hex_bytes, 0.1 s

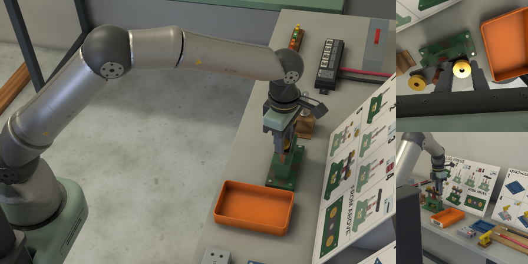R 119 1000 962, 0 100 0, -53 0 -85, 28. Base. Camera 1132, -5 70 71, 100 8 0

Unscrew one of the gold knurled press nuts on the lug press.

8018008008027F4552FFF800800800
